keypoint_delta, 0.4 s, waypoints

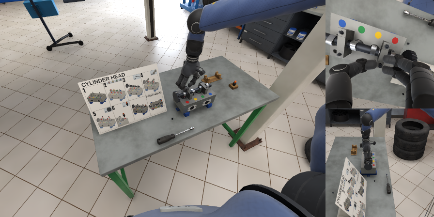R 144 568 653, -1 100 -1, -78 -1 -62, 11, tips 0 -17 158, 15 16 160, -15 16 160. Base. Head -12 49. Camera 1541, 0 76 65, 100 0 0

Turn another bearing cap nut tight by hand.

R499500501493500493509500508t500507500i500492500m500498500 B500500499
